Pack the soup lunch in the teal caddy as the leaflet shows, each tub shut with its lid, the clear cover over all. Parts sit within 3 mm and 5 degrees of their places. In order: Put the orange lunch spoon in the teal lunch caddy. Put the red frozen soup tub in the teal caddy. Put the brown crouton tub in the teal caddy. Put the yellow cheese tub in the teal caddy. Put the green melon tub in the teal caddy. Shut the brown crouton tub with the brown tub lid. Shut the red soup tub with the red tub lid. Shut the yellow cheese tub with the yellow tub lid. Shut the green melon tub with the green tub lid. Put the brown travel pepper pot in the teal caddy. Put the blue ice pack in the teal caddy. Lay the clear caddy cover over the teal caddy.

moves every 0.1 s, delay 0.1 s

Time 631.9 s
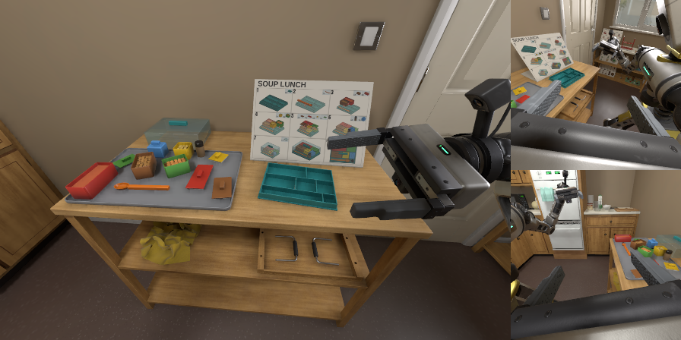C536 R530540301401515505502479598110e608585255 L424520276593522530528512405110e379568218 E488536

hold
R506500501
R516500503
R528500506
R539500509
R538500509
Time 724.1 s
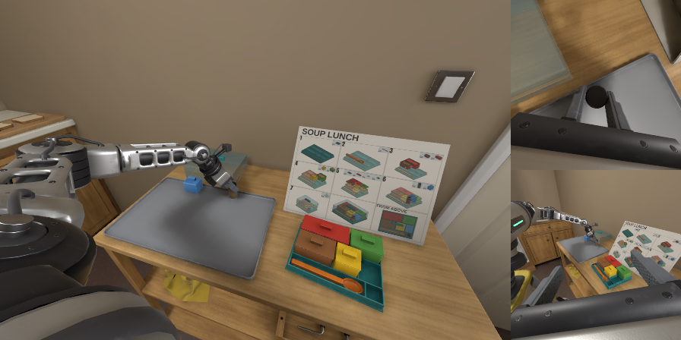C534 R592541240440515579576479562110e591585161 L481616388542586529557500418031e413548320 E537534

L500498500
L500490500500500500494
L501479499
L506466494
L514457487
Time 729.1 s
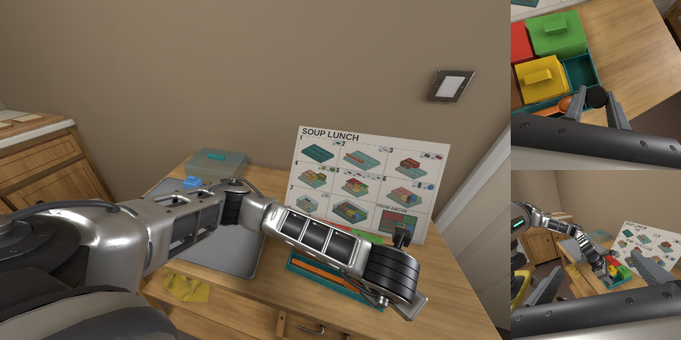C534 R592541240440515579576479562110e591585161 L571616300542586529557500417041e487571322 E537534

hold
L500497500
L500489500
L499478501
L495467503500499500500
L486462509500498500500
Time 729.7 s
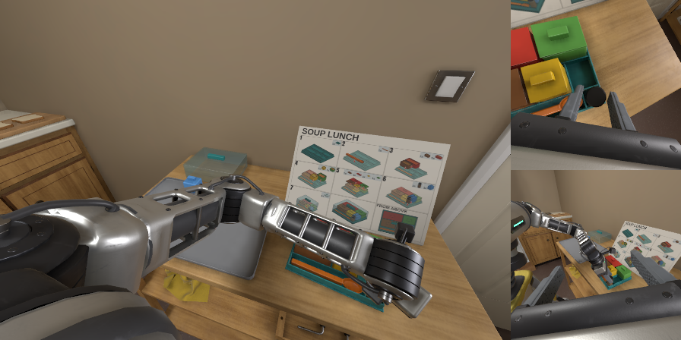C534 R592541240440515579576479562110e591585161 L571611300542586529557500417041e487569323 E537534

L472467519500497500500
L459476528500496500500
L451484533500494500500
L448491534500493500500
L447497535500493500500
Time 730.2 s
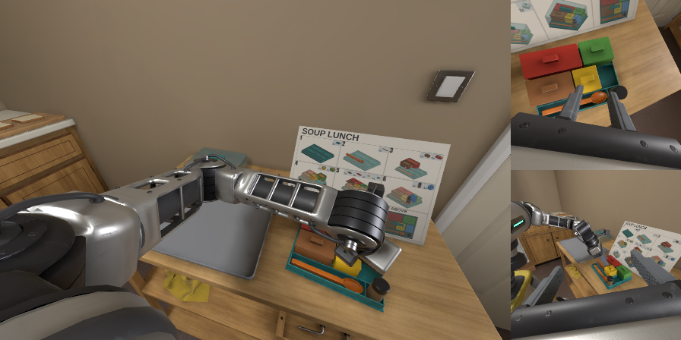C534 R592541240440515579576479562110e591585161 L555595311541585532562500421041e472562331 E537534

L447500535500492500500
L447500535500491500500e437485498
L447500535500491501511
L447500536500491501500
L447501535499491500500
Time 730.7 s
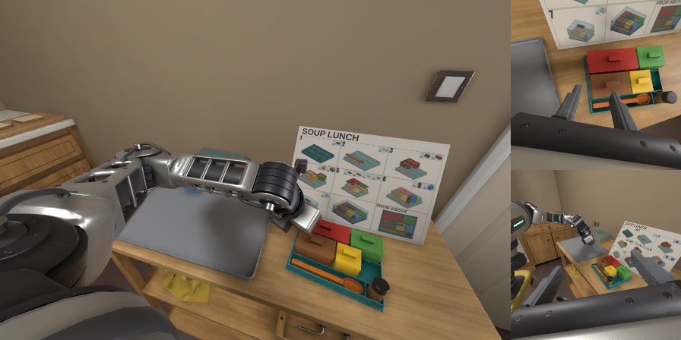C534 R592541240440515579576479562110e591585161 L526595330536585538573500431052e438556332 E537534

L448500535500491500500
L447500534500491501500
L447500535500491500500
L447500535500491500500
L447500535500491500500
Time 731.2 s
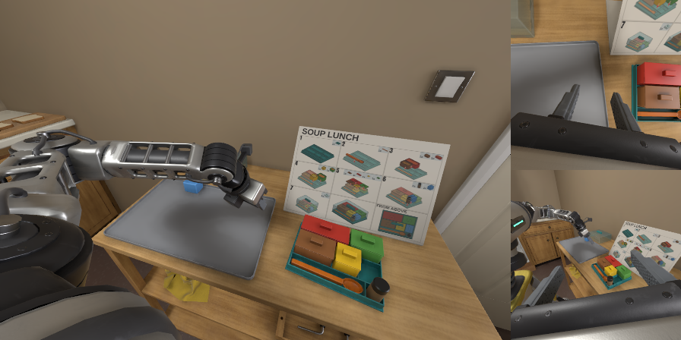C534 R592541240440515579576479562110e591585161 L498595349529586543583500444052e410544319 E537534

L447500535500491500500
L447500535500491500500
L447500535500491500500
L447500535500492501500e487489482
L447501535500493501500
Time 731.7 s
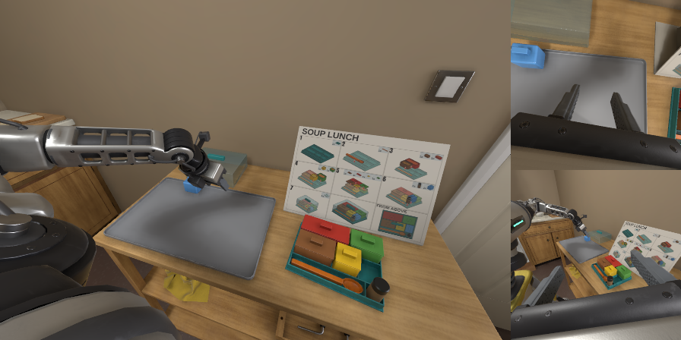C534 R592541240440515579576479562110e591585161 L470595368522586547591499459052e397532306 E537534

L448502535501493500500
L450504534501494500500
L455506533500495500500
L464509529500497500500
L480511521500498500500
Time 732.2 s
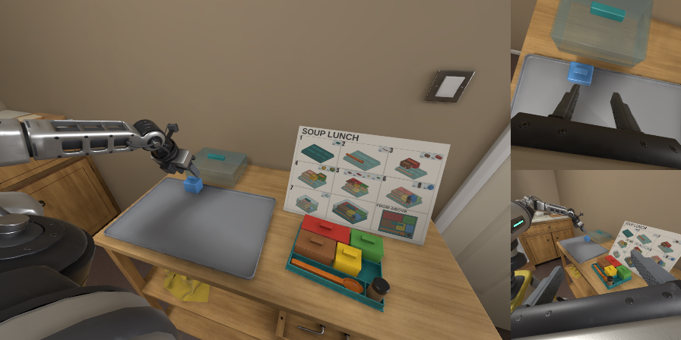C534 R592541240440515579576479562110e591585161 L443596386516586549595500469052e395529302 E537534

L492510512
L499506505
hold
L500500499
L500500499
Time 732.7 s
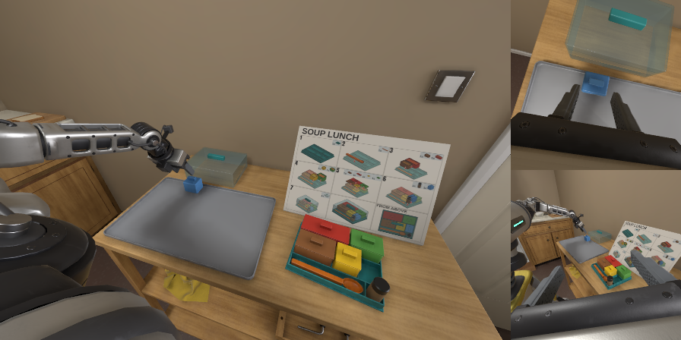C534 R592541240440515579576479562110e591585161 L437600393515586549596499471052e397531305 E537534

hold
hold
L502506504
L504514509500500501500
L505521512
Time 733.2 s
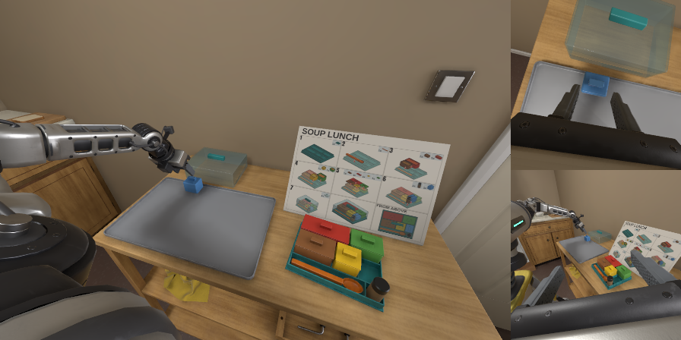C534 R592541240440515579576479562110e591585161 L438602394515586549596500471052e397532305 E537534

L505523513
L503520511501500500500
L502515508
L501508504
L501503502500500500466
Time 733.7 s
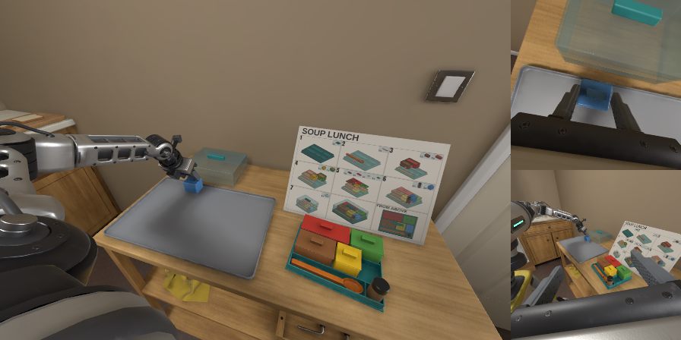C534 R592541240440515579576479562110e591585161 L440612399515586550596500471052e402538311 E537534

hold
hold
hold
L500499500
L500491500
L501481500
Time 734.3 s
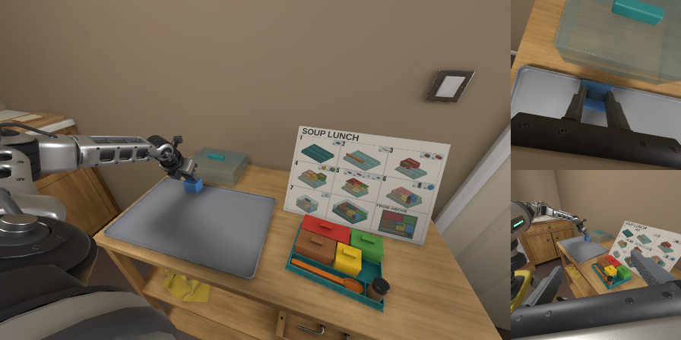C534 R592541240440515579576479562110e591585161 L440612399515586549596500471031e402538312 E537534

L507467496500503500500
L516457490500508500500
L529456482500511500500
L543464475500514500500
L552476470500517500500
